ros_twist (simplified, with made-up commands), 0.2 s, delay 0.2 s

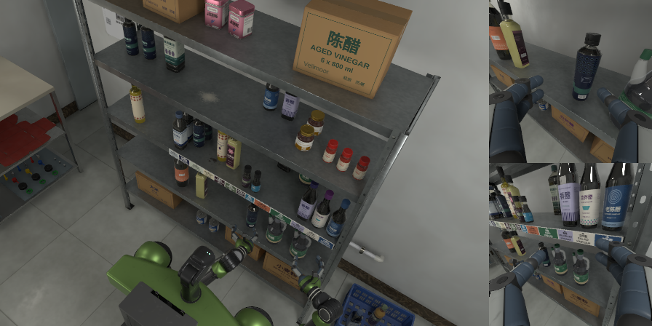R 500 -249 977, 86 51 -9, 51 -86 1, 76, tips 0 -47 145, 12 46 147, -12 46 147. L 607 116 734, 83 51 -23, 52 -85 0, 81, tips 0 50 145, 12 -49 146, -12 -48 146. Base. Camera -369 -357 2442, 59 32 -74, 54 -84 8

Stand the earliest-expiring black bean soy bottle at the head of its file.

right_twist: {linear: {x: 0.000, y: 0.000, z: 0.000}, angular: {x: 0.00, y: 0.00, z: 0.00}}
right_gripper: {position: 0.076}
right_thumb: {thumb_x: 0.000, thumb_y: 0.000, thumb_z: 0.000}
right_index: {index_x: 0.000, index_y: 0.000, index_z: 0.000}
right_middle: {middle_x: 0.000, middle_y: 0.000, middle_z: 0.000}
left_twist: {linear: {x: 0.071, y: 0.006, z: -0.035}, angular: {x: -0.01, y: 0.03, z: -0.04}}
left_gripper: {position: 0.082}
left_thumb: {thumb_x: 0.000, thumb_y: 0.000, thumb_z: 0.000}
left_index: {index_x: 0.000, index_y: 0.000, index_z: 0.000}
left_middle: {middle_x: 0.000, middle_y: 0.000, middle_z: 0.000}
cmd_vel: {linear: {x: 0.000, y: 0.000}, angular: {z: 0.00}}
